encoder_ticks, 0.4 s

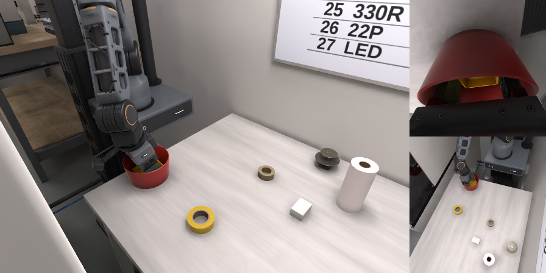R joints 32 27 127 23 35 -137, 363 -142 27, 2 26 -97, -100 10 1, 59. Torso joints 392. Camera 861 -391 483, -60 57 -56, 70 71 -3
2417,2360,3490,2312,2451,489,59,392

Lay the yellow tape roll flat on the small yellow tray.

2417,2360,3490,2312,2450,489,74,392
